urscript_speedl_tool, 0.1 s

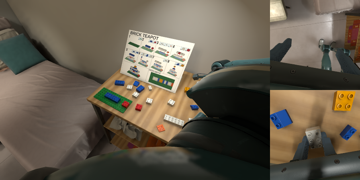R 394 519 442, 0 100 0, 4 0 100, 31. L -548 249 20, 0 100 0, 78 0 63, 110. Base. Head -39 46. Camera 547, 0 72 69, 100 0 0

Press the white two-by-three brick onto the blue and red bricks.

speedl(in_tool([0.177, -0.058, -0.065, -0.01, 0.01, 0.10]), a=5) # right
rq_move(255) # right
speedl(in_tool([0.000, 0.000, 0.000, 0.00, 0.00, 0.00]), a=5) # left
rq_move(0) # left
set_base([0.000, 0.000, 0.00])
set_head([0.00, 0.00])
